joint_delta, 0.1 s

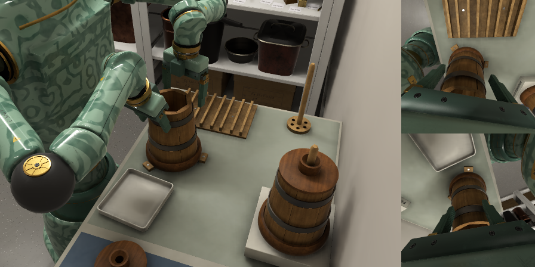R joints 89 32 -87 134 -130 89 -3, 334 -23 156, 7 35 -93, -98 21 1, 63. L joints 77 36 -70 128 126 -123 30, 359 100 158, -3 -13 -99, 98 -19 0, 101. Torso joints 321. Base. Camera 713 -643 796, -28 67 -69, 93 38 0

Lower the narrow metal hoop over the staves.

R518527526520533508489540 L536515511501544502495509 B500500500
